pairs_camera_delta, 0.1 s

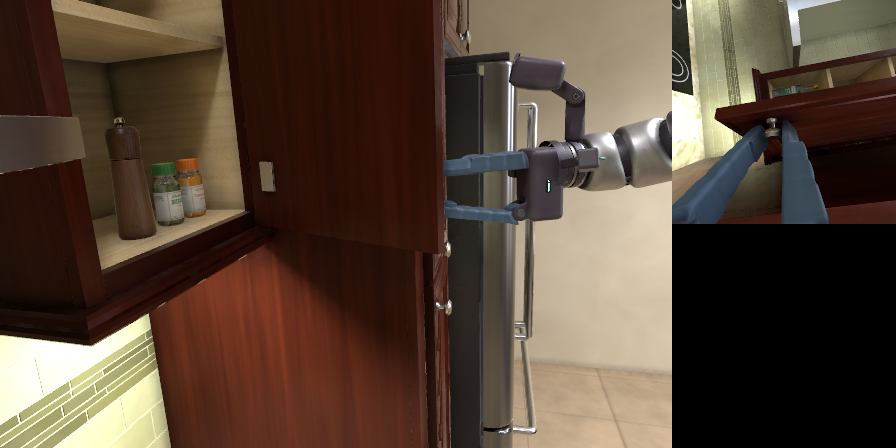R 121 -63 638, -100 9 -3, -8 -97 -21, 29. Camera 1684, -7 -97 -22

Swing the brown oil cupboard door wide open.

position x=+27 y=-14 z=+41 rotation rx=+0.8 ry=+0.5 rz=+0.8 grip=-14
